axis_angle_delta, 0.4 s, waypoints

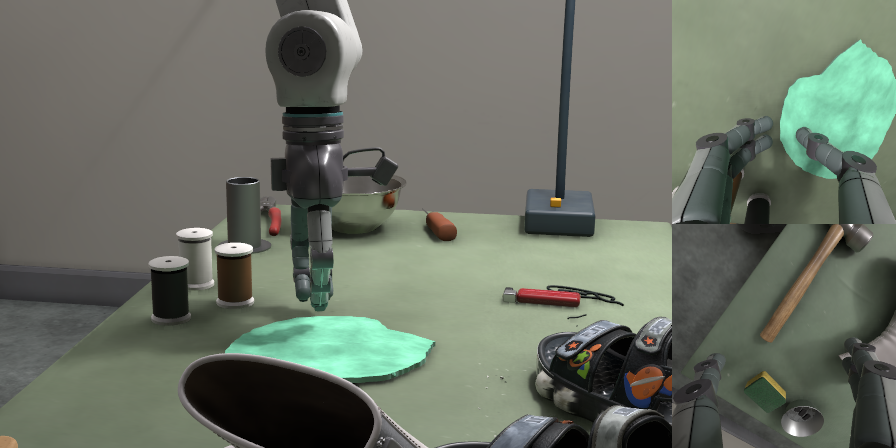R 677 35 145, 0 0 -100, 0 100 0, 126, tips 0 -75 146, 12 74 147, -12 74 147. L 220 626 36, 9 -4 -100, 89 -44 9, 25, tips 0 22 145, 12 -20 147, -12 -20 147. Camera 1051 92 367, -80 54 -26, 56 83 0

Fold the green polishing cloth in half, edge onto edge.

right position: 0.0 0.0 0.0; rotation: 0.71 -0.70 -0.11 0.1
left position: -0.1 0.0 -1.4; rotation: -0.15 0.99 0.05 0.6; gripper: 2.5; thumb: 0.0 -0.1 0.0; index: 0.0 -0.1 0.0; middle: 0.0 -0.1 0.0
